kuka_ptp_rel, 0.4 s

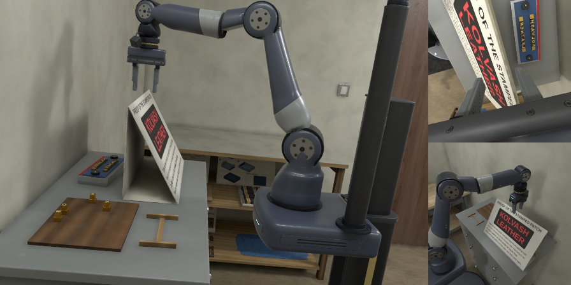R joints 17 31 55 0 94 -108, 554 -142 1241, 0 0 -100, 100 2 0, 50. Torso joints 587. Base. Camera 377 1059 1379, -5 -97 -23, -99 2 11

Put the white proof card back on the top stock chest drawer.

PTP_REL {A1 -0.09, A2 -13.40, A3 15.26, A4 -0.01, A5 -1.81, A6 0.08}
